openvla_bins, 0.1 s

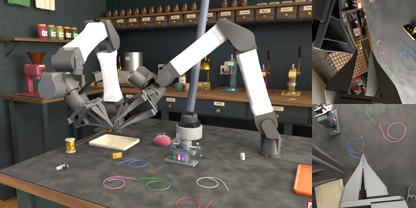R -131 58 781, 61 79 -10, -49 27 -83, 0. L -115 59 838, -47 52 -72, 53 81 24, 23. Camera 1179, 0 -98 -18

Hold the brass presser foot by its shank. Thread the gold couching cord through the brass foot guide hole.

128 128 128 128 128 128 0 128 128 128 128 128 128 78
